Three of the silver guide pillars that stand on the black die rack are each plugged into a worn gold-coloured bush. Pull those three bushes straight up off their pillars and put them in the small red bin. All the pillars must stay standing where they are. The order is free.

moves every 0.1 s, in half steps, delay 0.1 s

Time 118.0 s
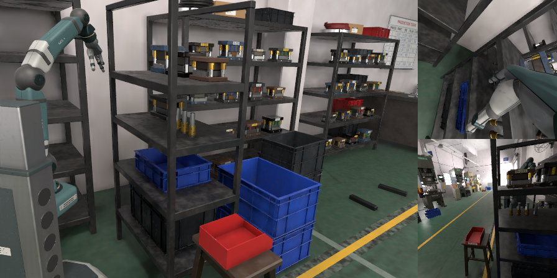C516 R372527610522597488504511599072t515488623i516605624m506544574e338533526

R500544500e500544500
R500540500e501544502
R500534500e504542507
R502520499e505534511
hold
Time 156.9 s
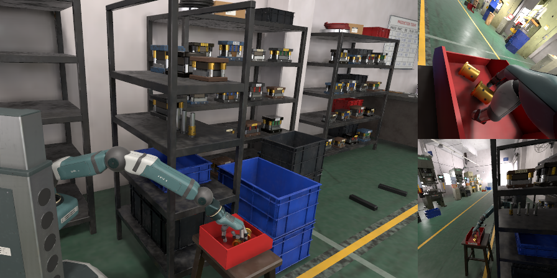C516 R535683508511599509596492475043t515507624i515587625m506544573e418603517

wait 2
R494484500504504499500t500504500i500495500
R488468501508508498500
R480444501512514499500t500504500i500495500
R469428502518520497500t500504500i500496500
R451408503522526498500t499500500i500499500
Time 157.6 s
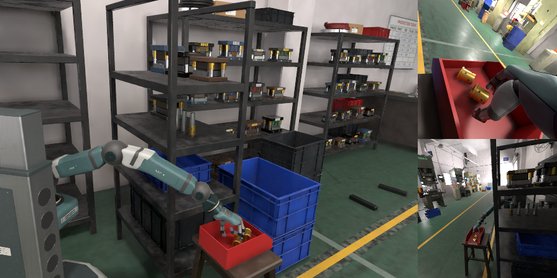C516 R532675509513598515594493467037t515511624i515581625m506544574e416597517

R431400506525528500500t500506500i501493500m500500499
R412400511525528502500t500502500i500499500m499500500
R400406514526528503500t501508499i501492499m500500499
R393410516524526506500t500499500i500503500m500500501
R389416519522526506500t500499500
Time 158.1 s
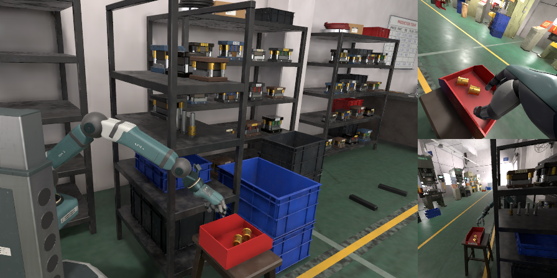C516 R512651512519593531583502444027t515517624i516575625m506544574e398571519

R388418524522524506500
R387420528521522509500
R389422534519520509500
R388422538519518509500
R390424546519516509500
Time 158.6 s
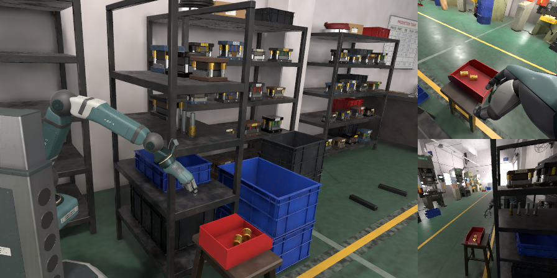C516 R484630519523587544570517430032t515515624i515579626m506544575e370552523

R394424553517514510500
R401426562517510510500
R403426572515506508500
R410428580514502507500
R419428590514498505500
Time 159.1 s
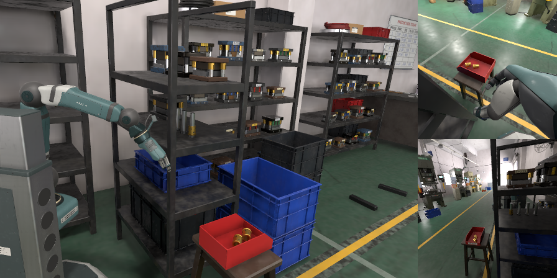C516 R458611534523581554561531427032t515515624i515580626m506544575e341546526

R430430602513494503500
R440432609512490499500
R459434619514486492500
R480438627516482481500
R512450631522482467500
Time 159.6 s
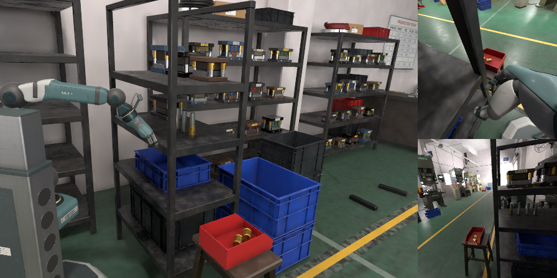C516 R443594559521574564567537435032t515515624i515580626m506544575e324547524

R540462626527486455500
R564476609531490446500
R578488591534494441500
R580498568534498443500
R579504547534502449500
